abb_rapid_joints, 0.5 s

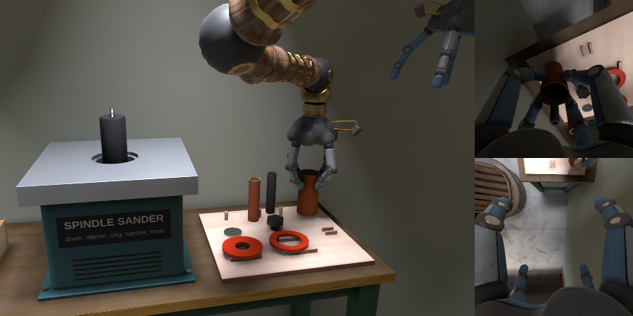R joints 36 79 -83 104 -98 93 -77, 674 -78 383, 2 11 -99, 81 -59 -5, 195, tips 0 -110 179, 109 0 179, 0 109 179, -109 0 179. L joints 39 61 -92 77 62 -81 71, 744 208 105, 0 0 -100, -87 -50 0, 49, tips 0 35 178, 34 0 178, 0 -34 178, -34 0 179. Torso joints 486. Base. Camera -255 510 475, 95 -10 -29, -10 -99 2
T_ROB_R: MoveAbsJ [36.1,78.9,-83.4,103.8,-98.0,92.8,-77.3], vmax, fine, tool0;
T_ROB_R: g_MoveTo 195.4;
T_ROB_R: Set_thumb [0.0,-109.6,178.9];
T_ROB_R: Set_index [109.4,0.0,179.0];
T_ROB_R: Set_middle [0.0,109.4,179.0];
T_ROB_R: Set_ring [-109.4,0.0,179.0];
T_ROB_L: MoveAbsJ [38.5,60.6,-92.4,77.3,61.6,-81.4,71.2], vmax, fine, tool0;
T_ROB_L: g_MoveTo 49.4;
T_ROB_L: Set_thumb [0.0,35.2,178.2];
T_ROB_L: Set_index [33.8,0.2,178.2];
T_ROB_L: Set_middle [-0.2,-33.8,178.4];
T_ROB_L: Set_ring [-33.8,0.4,178.6];
Set_torso [485.9];
Set_base [0.0,0.0,0.0];

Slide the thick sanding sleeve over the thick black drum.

T_ROB_R: MoveAbsJ [36.1,78.9,-83.4,103.8,-98.0,92.9,-77.2], vmax, fine, tool0;
T_ROB_L: MoveAbsJ [42.5,64.8,-90.6,85.1,65.0,-87.1,73.1], vmax, fine, tool0;
T_ROB_L: g_MoveTo 34.7;
T_ROB_L: Set_thumb [0.0,26.5,174.7];
T_ROB_L: Set_index [20.3,0.0,172.7];
T_ROB_L: Set_middle [-0.3,-20.1,172.8];
T_ROB_L: Set_ring [-19.5,0.3,173.0];
Set_torso [484.8];
Set_base [0.1,0.0,0.0];
